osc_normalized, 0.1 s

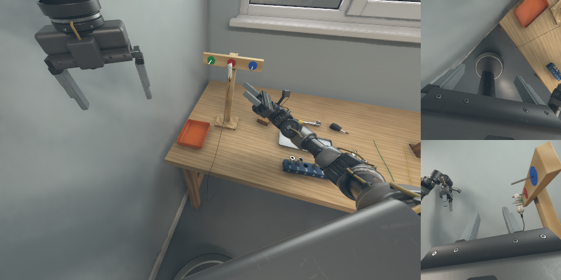R 622 -321 298, 33 73 60, 92 -40 -2, 50. L 451 72 459, 0 0 -100, 0 -100 0, 110. Camera 125 -23 653, 63 -19 -75, -29 -96 0

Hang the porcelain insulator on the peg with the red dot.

done
